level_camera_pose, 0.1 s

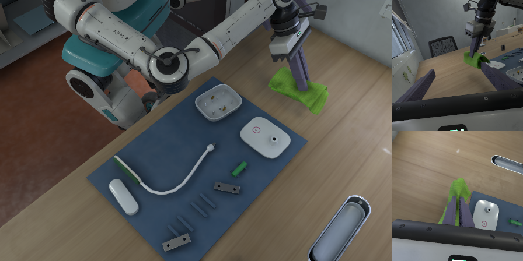R 289 674 604, 41 86 -29, -55 -1 -83, 9. L 276 644 844, 40 7 -92, -92 8 -39, 128. Base. Camera 802, 0 83 56, 100 0 0
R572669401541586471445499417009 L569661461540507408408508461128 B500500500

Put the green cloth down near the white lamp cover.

R582670407542586472445500416004 L569661461539507408408508461128
